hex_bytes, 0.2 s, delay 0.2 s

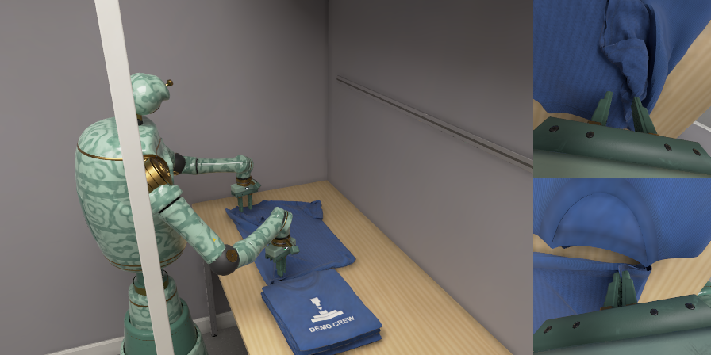R 8 1019 1457, -1 100 0, -69 -1 -72, 3. L -139 1016 1953, -1 100 0, -85 -1 -53, 34. Base. Camera 1072, -2 41 91, 100 4 0

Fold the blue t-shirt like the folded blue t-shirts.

800800800800800800FF581C7F488D81980682EAFE800800800
